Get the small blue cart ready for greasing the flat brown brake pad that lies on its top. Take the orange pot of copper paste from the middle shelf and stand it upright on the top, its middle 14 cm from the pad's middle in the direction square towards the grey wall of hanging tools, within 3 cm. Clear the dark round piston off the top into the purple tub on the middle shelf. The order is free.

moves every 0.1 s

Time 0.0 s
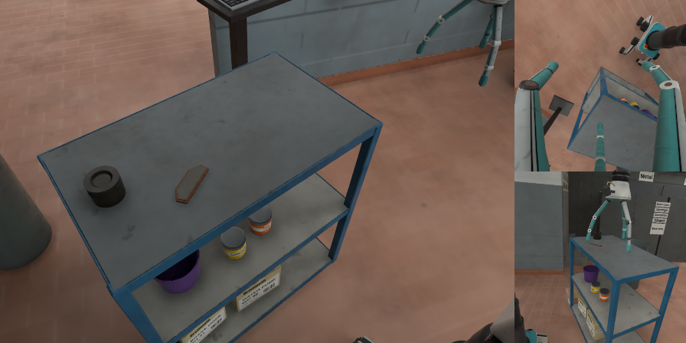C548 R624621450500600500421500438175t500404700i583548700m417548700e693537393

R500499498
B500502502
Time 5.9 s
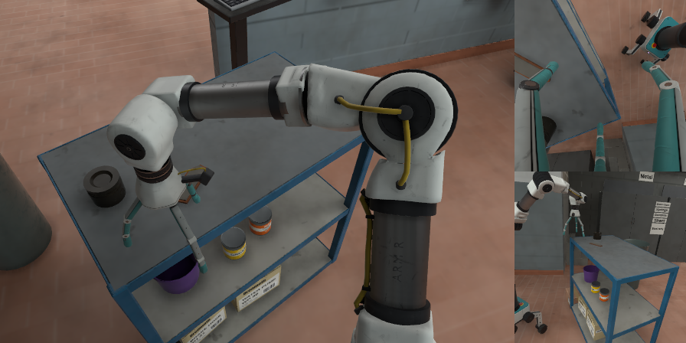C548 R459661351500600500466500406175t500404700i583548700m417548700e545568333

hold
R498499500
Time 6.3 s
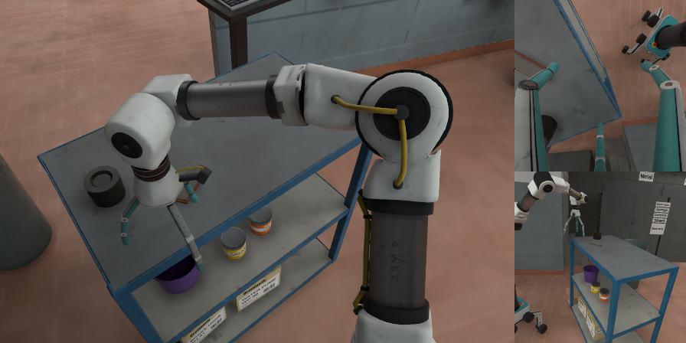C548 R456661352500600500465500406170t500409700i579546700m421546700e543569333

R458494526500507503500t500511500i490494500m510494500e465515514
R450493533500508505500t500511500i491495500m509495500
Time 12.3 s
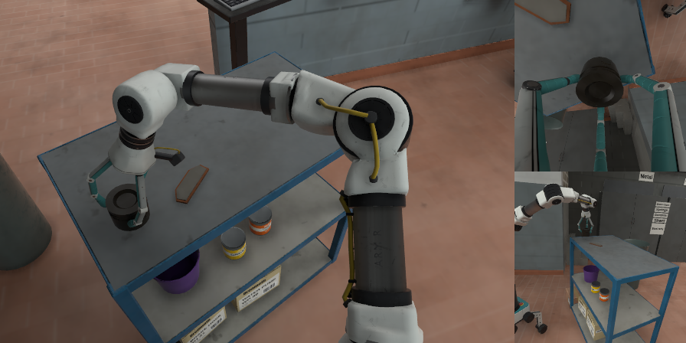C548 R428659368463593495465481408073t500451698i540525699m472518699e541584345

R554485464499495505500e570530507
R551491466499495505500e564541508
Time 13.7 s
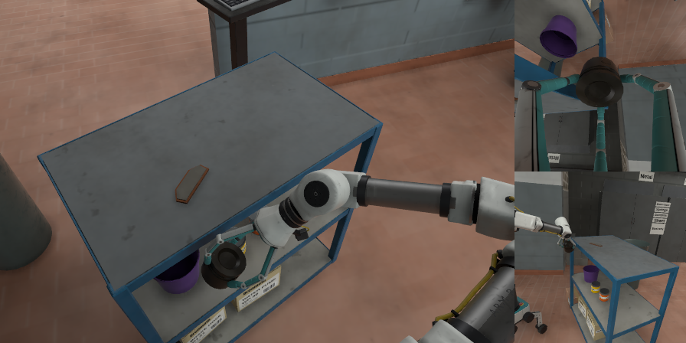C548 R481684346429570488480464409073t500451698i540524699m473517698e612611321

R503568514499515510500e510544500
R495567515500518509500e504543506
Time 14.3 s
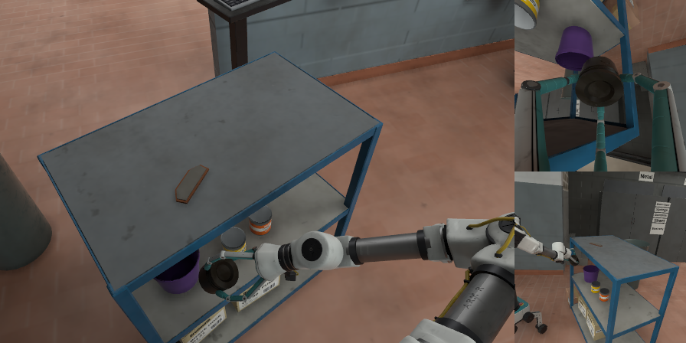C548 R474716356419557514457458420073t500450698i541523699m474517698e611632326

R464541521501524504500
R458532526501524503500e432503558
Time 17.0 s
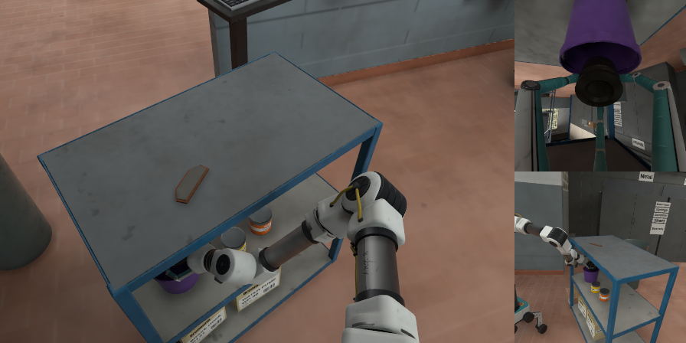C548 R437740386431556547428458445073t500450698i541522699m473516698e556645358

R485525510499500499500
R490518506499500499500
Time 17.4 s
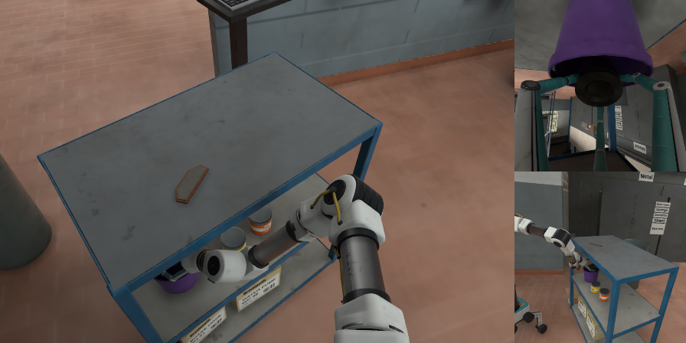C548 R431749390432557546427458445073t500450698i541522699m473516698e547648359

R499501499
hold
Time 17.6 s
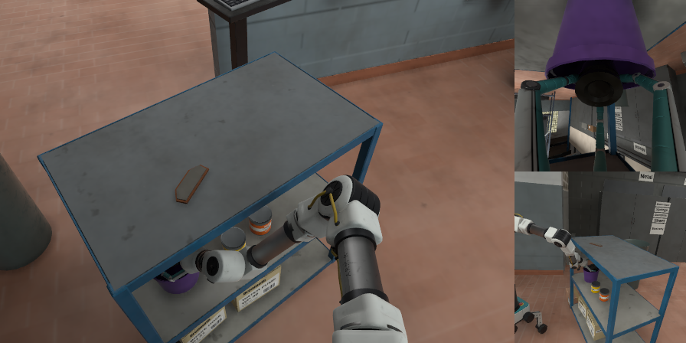C548 R430751390432557546427458445073t500450698i541523699m473516698e547648359

hold
R500498499t501519498i476484495m517487495
Rt500501500i500500501m500500501
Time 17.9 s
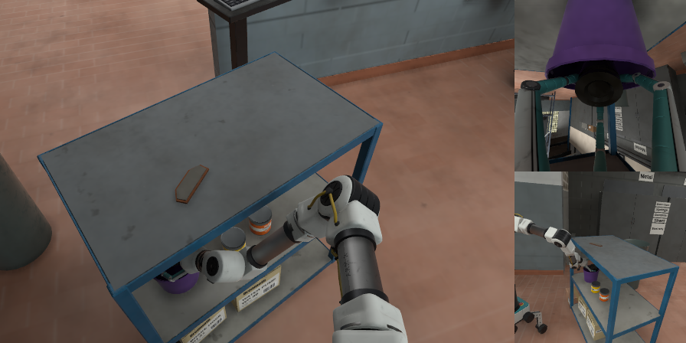C548 R430751390432558546427458445073t500449698i541523699m473516698e546648359

Rt500499500i501501500m499500500
Rt500499500i501501500m499501500
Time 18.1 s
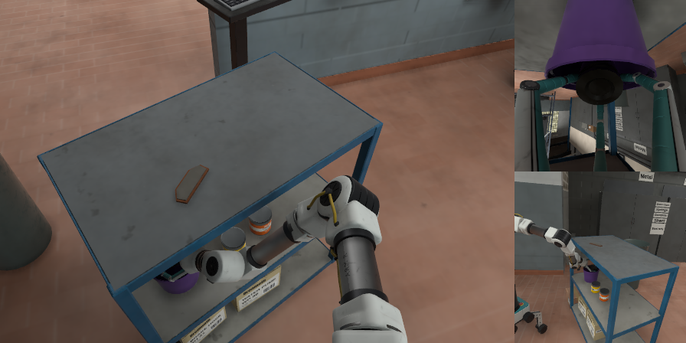C548 R430751391432557546427458445077t500447698i544525700m473515699e546648359

Rt500499500m497502500
Rt500496500i502501500m493504500
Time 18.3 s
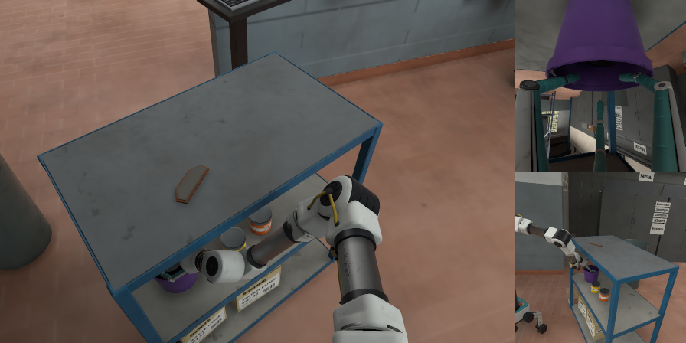C548 R430751391432557546427458445078t500447698i543524700m471517699e546648359

Rt500493501i505504500m485509501
Rt500496501i504503500m484509501
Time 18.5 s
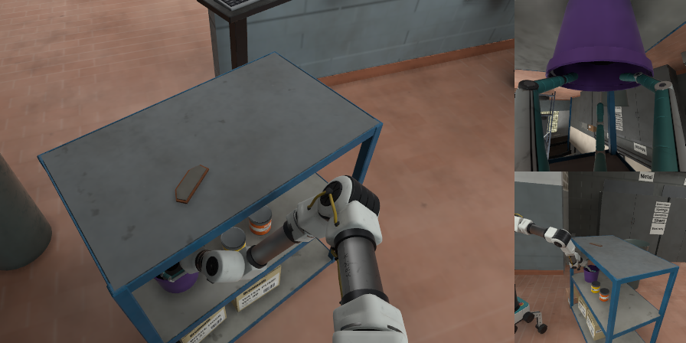C548 R430751391432557546427458445088t500443699i545526700m464521699e546648359

Rt500501501
Rt500504500m495503500
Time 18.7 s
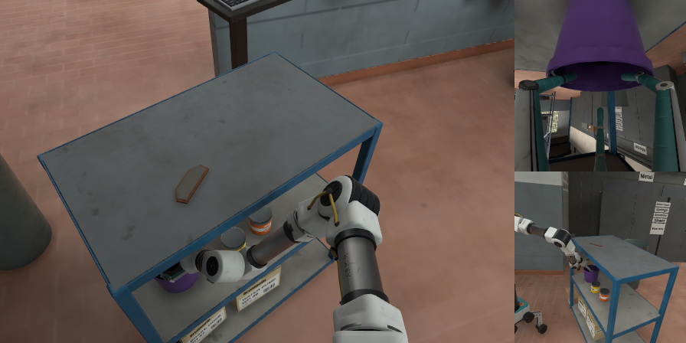C548 R430751391433557546427458445097t500442699i546527700m455526700e546648359

Ri502501500
hold
hold
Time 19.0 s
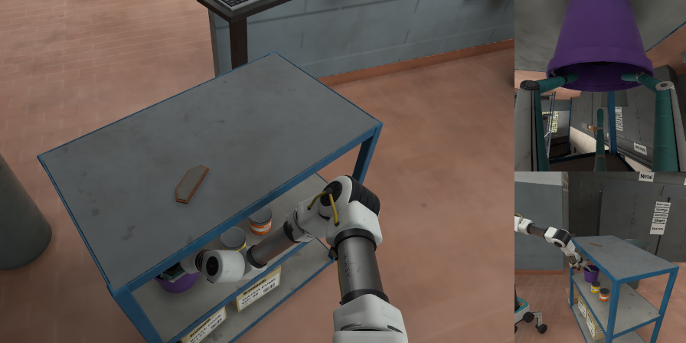C548 R430751391433558546427458445096t500445699i546527700m453527700e546648359

R506488495501500500500i503501499
R513478491502500501500
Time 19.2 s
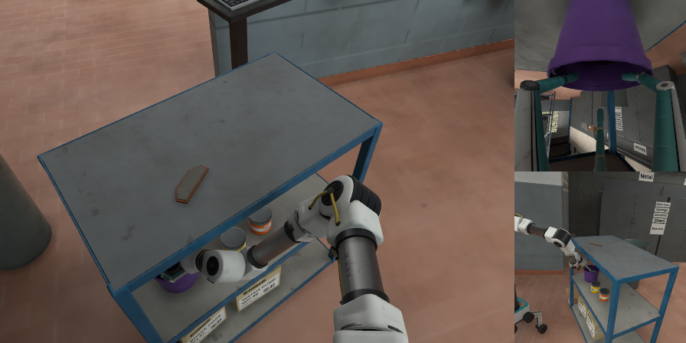C548 R431751390433558546427459445097t500445699i547527700m453527700e547648359

R525468485
R536465482502501502500i499500500
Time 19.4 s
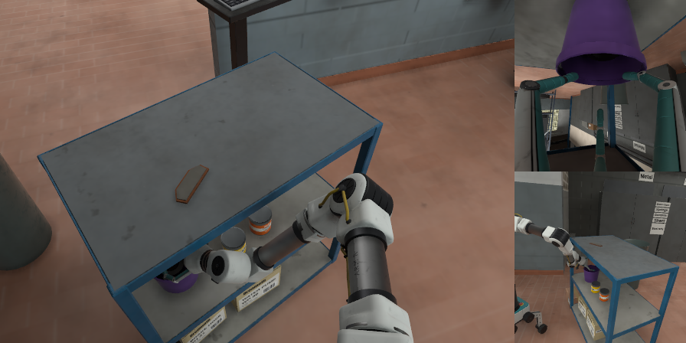C548 R436744388432557547427459445098t500445699i549528699m453527700e552646358

R547471485501503501500
R555481492500505500500t500497501i501501501m497502500
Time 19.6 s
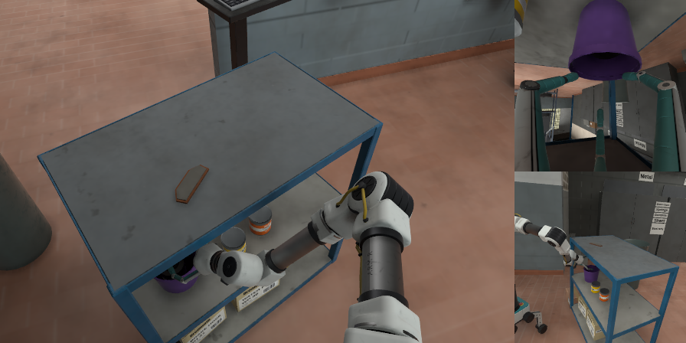C548 R444740385433556549426459446098t500444699i548528699m453527700e561643357

R559493503498506497500t500492500i507504500m492504499
R559502512497507496500t500492500i507504500m492504500
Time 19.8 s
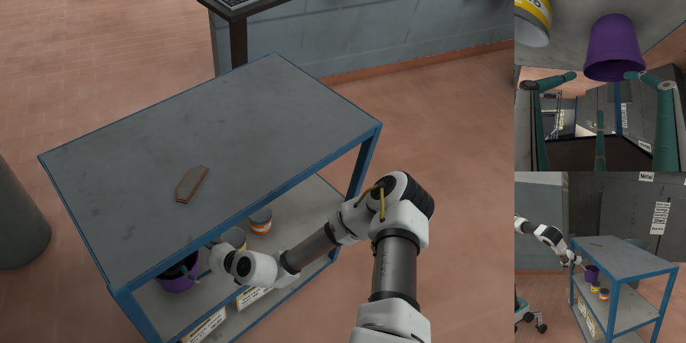C548 R454739386436558550424459450109t500439700i553531699m447530699e569640355

R557509520496508495500
R554513525495509494500
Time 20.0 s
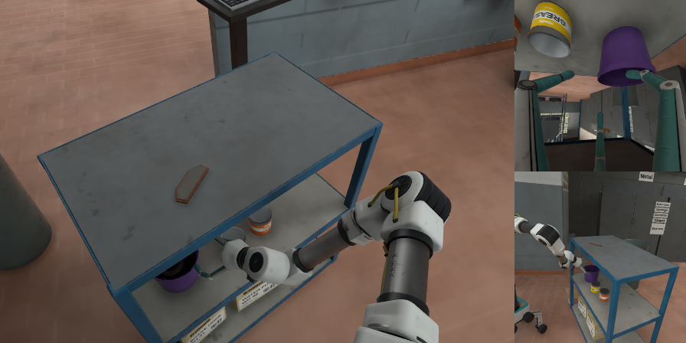C548 R464741390440561552420461454115t500436700i555532699m444532700e575638353

R552515530494510494500
R551516532494510494500e518495492
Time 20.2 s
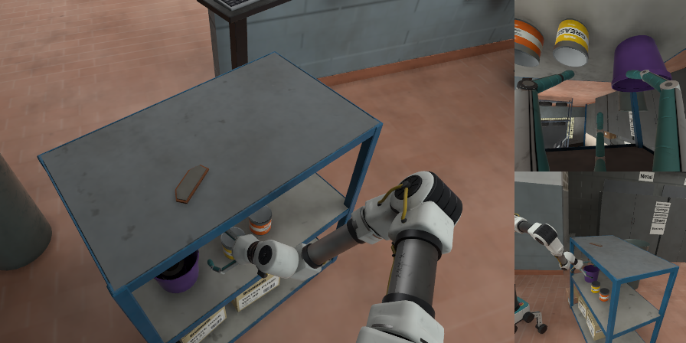C548 R473744396445565553416462460116t500436700i555532699m444532700e578636351

R550517533493510494500e516497492
R550517533493510494500
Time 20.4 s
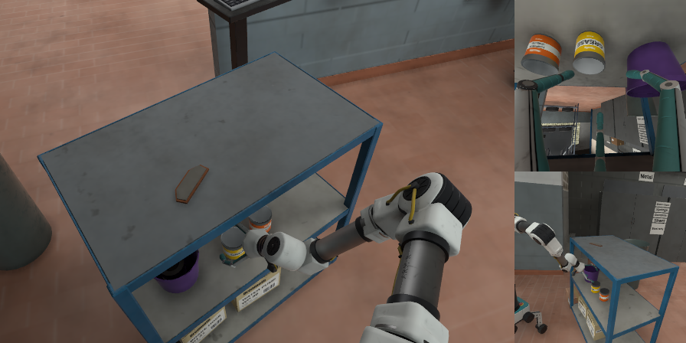C548 R480747400449568554414463465116t500436700i555532699m444532700e582635349

R549518533493510494500
R549519534494510494500
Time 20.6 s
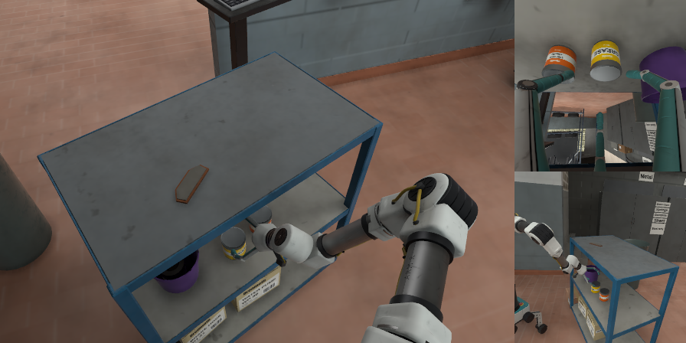C548 R491752408456573553410465473116t500436700i555532699m444532700e584635348

R548519534494510494500
R547519533494510495500
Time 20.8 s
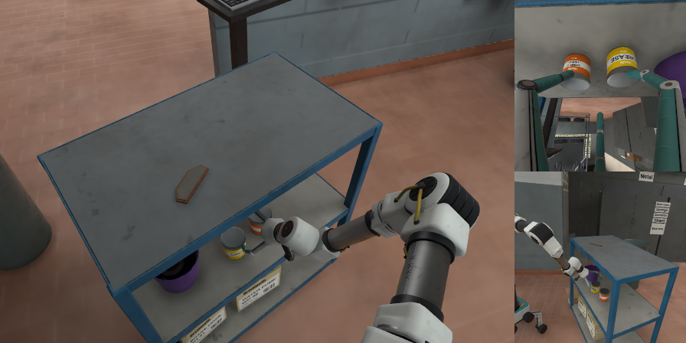C548 R500755414462576553408467480116t500436700i555532699m444532700e584634348

R542516528494509496500
R535513521495508497500
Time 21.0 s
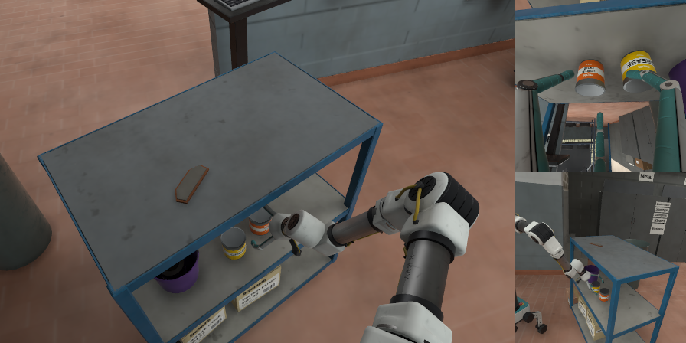C548 R507759419466578552406469486116t500436700i555532699m444532700e584634348

R522507512
hold
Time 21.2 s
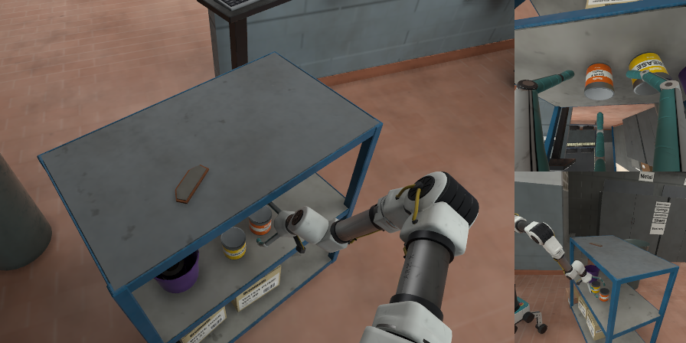C548 R511760421468580552405469489116t500436700i555532699m444532700e583634348

R503499501500501499500
hold
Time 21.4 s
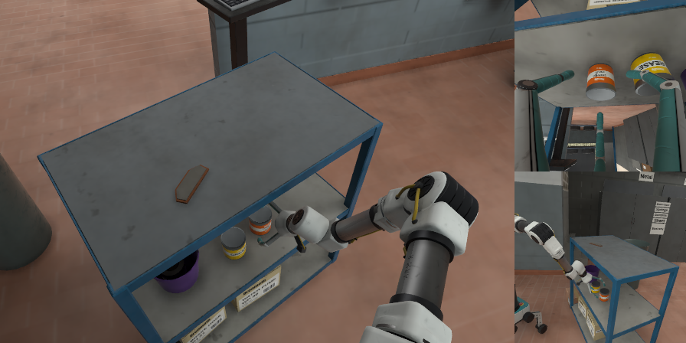C548 R511761421469580552405470490116t500436700i555532699m444532700e583634349

hold
hold
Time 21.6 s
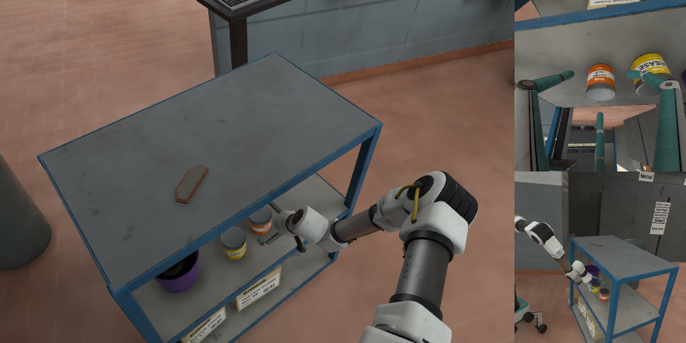C548 R511761421469580552405470490116t500436700i555532699m444532700e583633349

R495503508500501500500
R490508518499502499500
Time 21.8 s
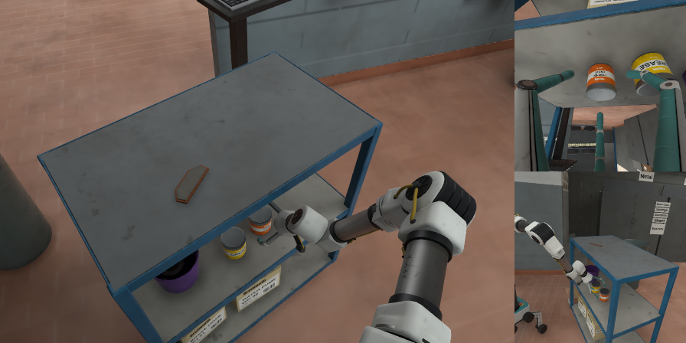C548 R511761422469580552405470490116t500436700i555532699m444532700e583634349

R485513527498503499500
R484515529496503498500
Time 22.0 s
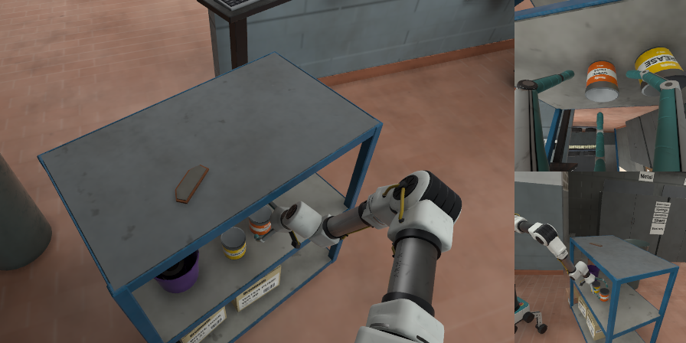C548 R508764427471581551405471492116t500436700i555532699m444532700e578636351

R484517529495503497500
R485518526493502496500
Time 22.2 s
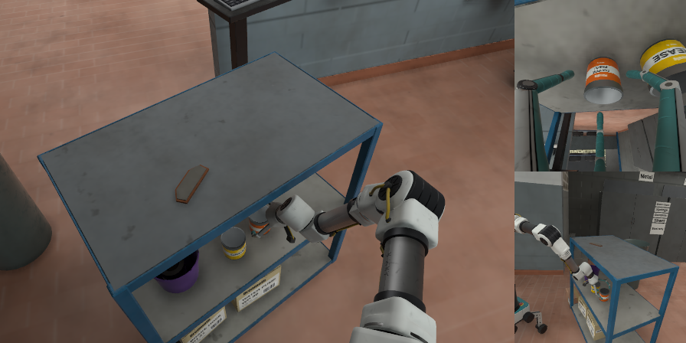C548 R506768432473583548404472495116t500436700i555532699m444532700e572639354

R487518519492501495500
R490516511491500494500t500502500i498499500m502499500
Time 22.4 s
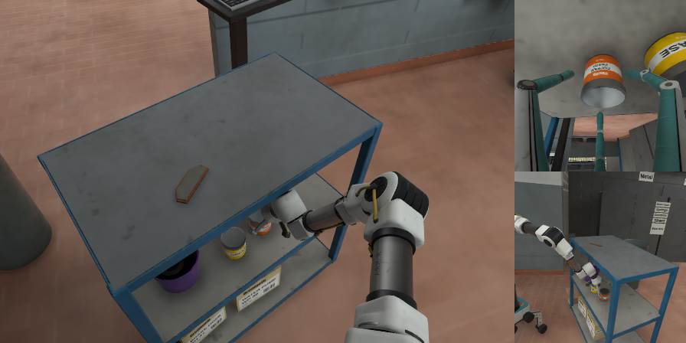C548 R504770435475586545404474496116t500436700i555532699m444532700e567642355

R495513503491500494500t500503500i495497500m504498500
R497509498493499495500t500512500i485491500m515492500
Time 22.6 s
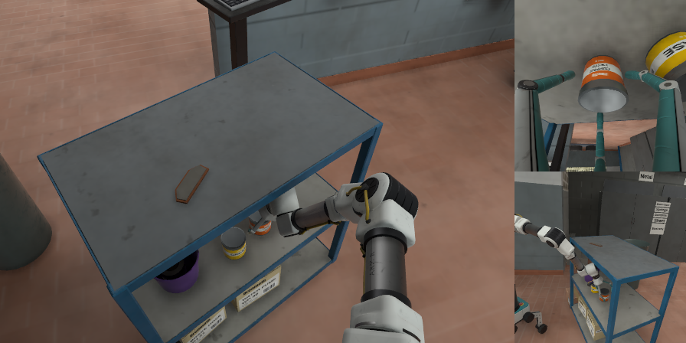C548 R503774437478589539403477497108t500439700i551530699m447530700e563644356

R499505495495499497500t500502500i498499500m502499500
Rt500497500i505503500m496502500
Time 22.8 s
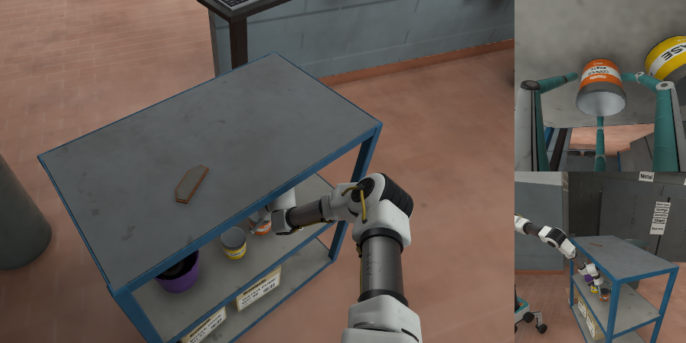C548 R503775436479591537402479497100t500442700i548528699m452528700e561644357

Ri508504500
hold
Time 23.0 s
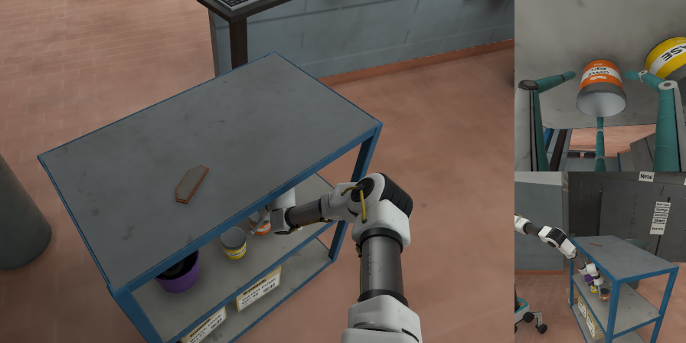C548 R503775436479591536402479497110t500439700i553531699m447530700e560644357

Ri501500500
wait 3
R500499497
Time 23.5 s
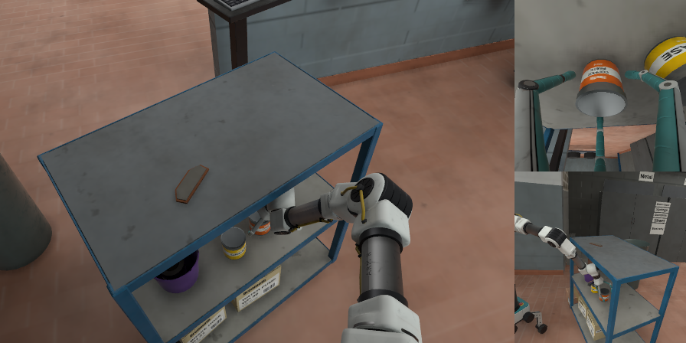C548 R503775436480591536402479497110t500439700i553531699m447530700e560644357

R501499496
hold
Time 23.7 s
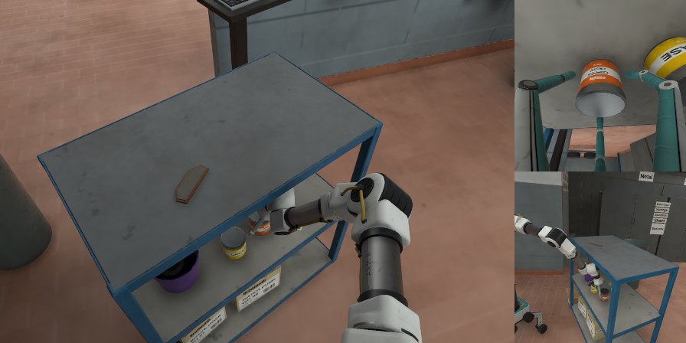C548 R502775435480591536402479497110t500439700i553531699m447530700e560644357

R501499497
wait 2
Rt500505500i495498500m504498500
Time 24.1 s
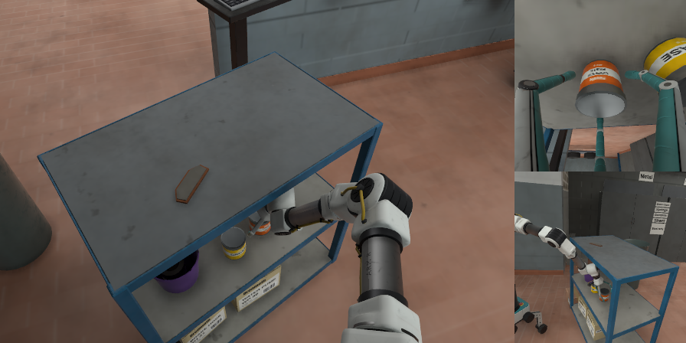C548 R503775435480591536402479497110t500439700i553531699m447530700e560644357

Rt500510500i491495500m509495500
Rt500512500i489494500m510494500
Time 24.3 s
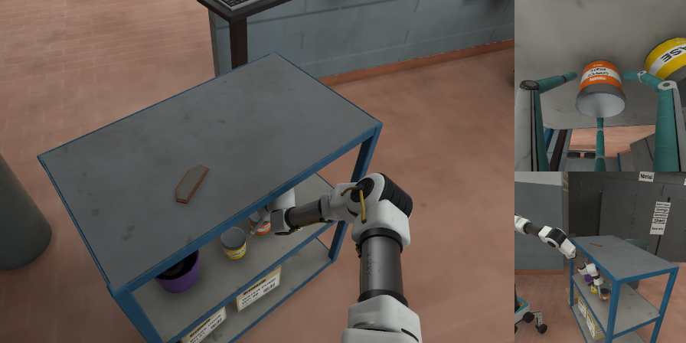C548 R503775435480591536402479497099t500445700i548528699m451528700e560644357

Rt500512500i490494500m510494500
Rt500512500i497498500m510494500
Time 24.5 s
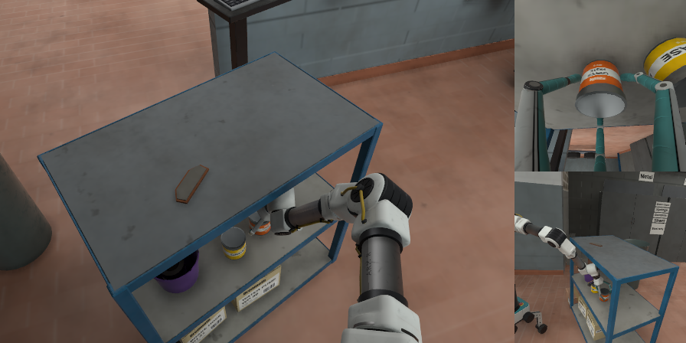C548 R503775435480591536402479497088t500451700i544526700m457525700e560644357

Rt500499500i501500500m511494500
Rt500504499i493495499m505497499
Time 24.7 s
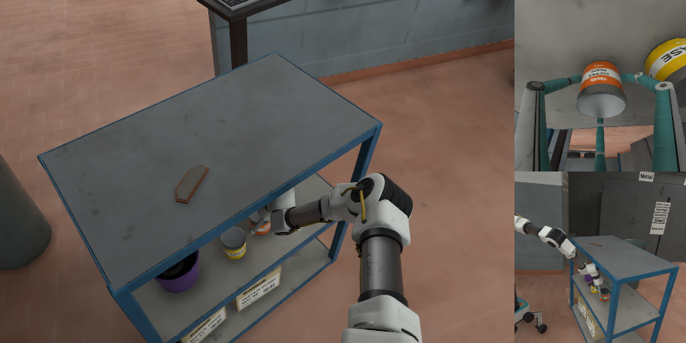C548 R503775435480591536402479497082t500454700i544526700m462522700e560644357

Rt500519497i474484496m521488495
Rt500534492i458475489m537479488
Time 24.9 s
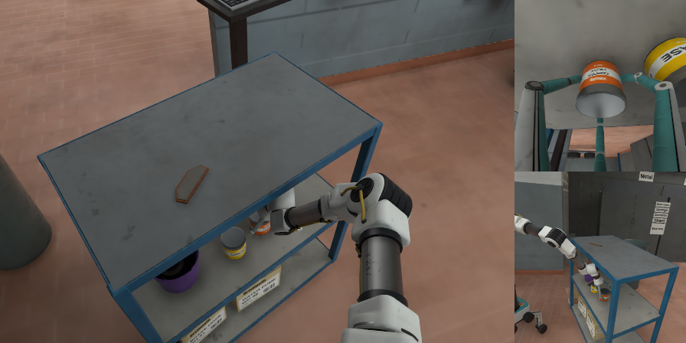C548 R503775435480591536402479497080t500454699i543525699m463521700e560644357

Rt500539490i452471485m544475484
Rt500537491i452470485
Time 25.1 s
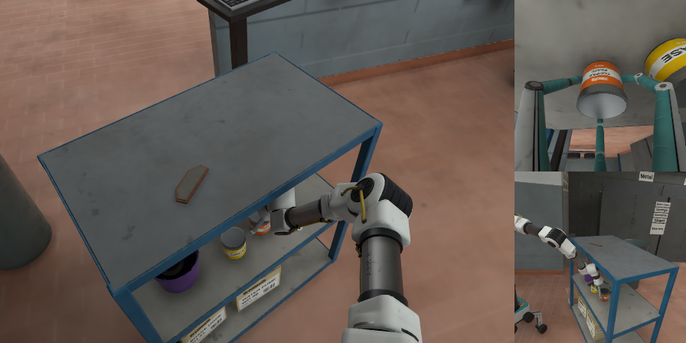C548 R503776435480591536402479497077t500457698i542527699m464520699e560644357

Ri452468485m544476485
Rt500535492i453468485
Ri454468486
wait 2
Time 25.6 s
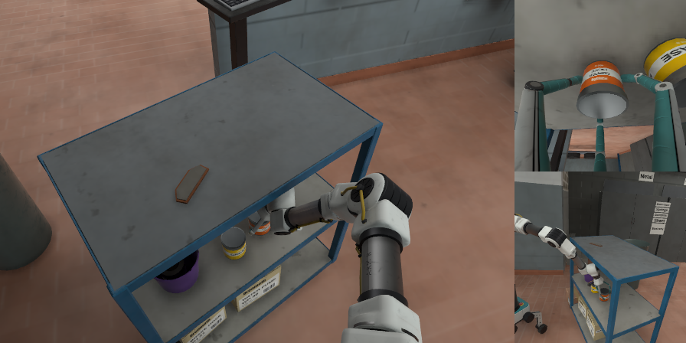C548 R503775435480591536402479497077t500456698i543526699m464520699e560644357

Rm544477485
R501497497
R503492492504499502500
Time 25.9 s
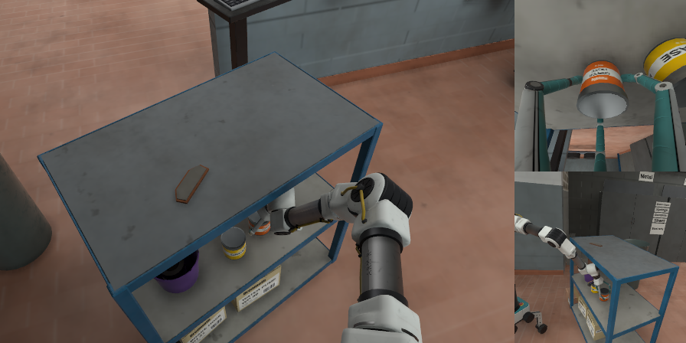C548 R503775435480591536402479497077t500456698i543526699m465521699e560644357

R506485484507498503500
R510482473509495505500
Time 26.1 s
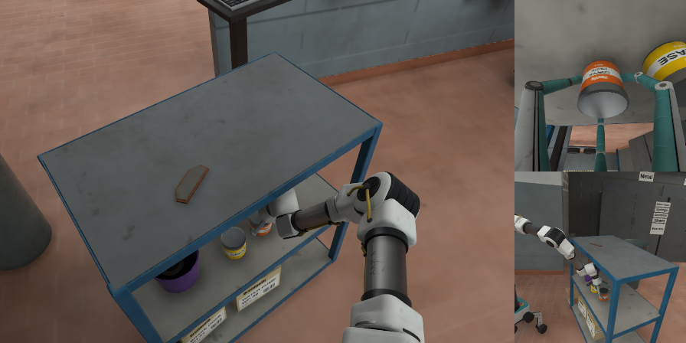C548 R504773433478589540403478495077t500456698i544525700m466521699e564643356

R510481464508492506500
R512487458506490505500
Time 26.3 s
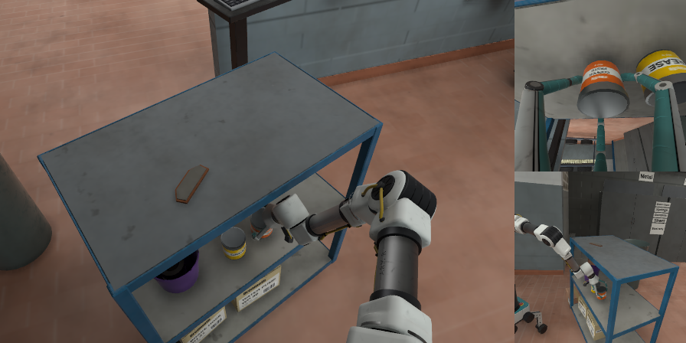C548 R505771429474586543403476491077t500456698i545525700m466521699e570640355

R514486453505487505500
R519481448504483504500e550492477
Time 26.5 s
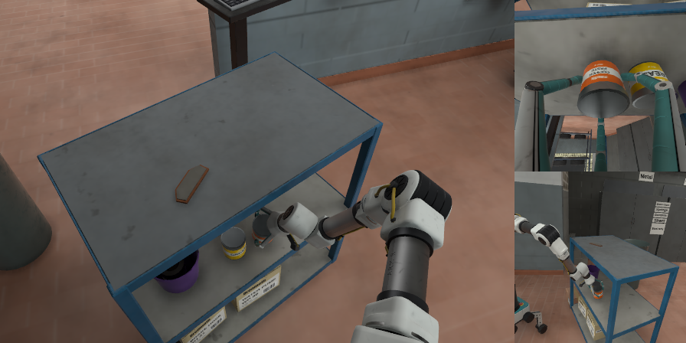C548 R507768420468584545405473481077t500457698i545525700m467521699e575637352

R524471445503480503500i451471485m540476485
R526460447501478502500
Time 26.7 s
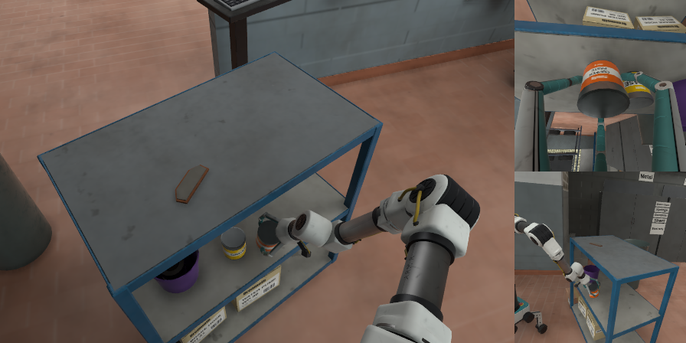C548 R511764411462582542409473470077t500456698i545525700m467521699e585635348

R525449455500478501500
R524442462500478500500
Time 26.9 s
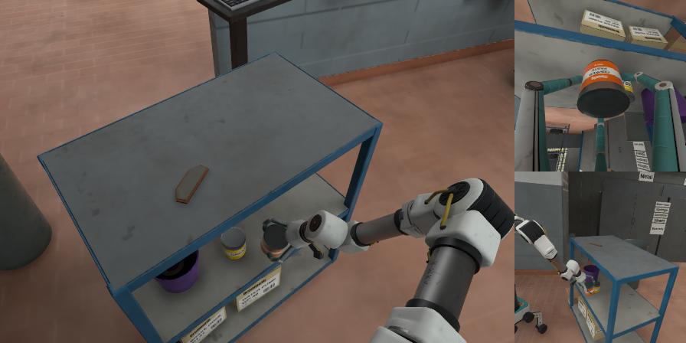C548 R515756403456582536413472459077t500457698i545525700m467521699e594630341

R523438467499479499500
R521435471498480498500
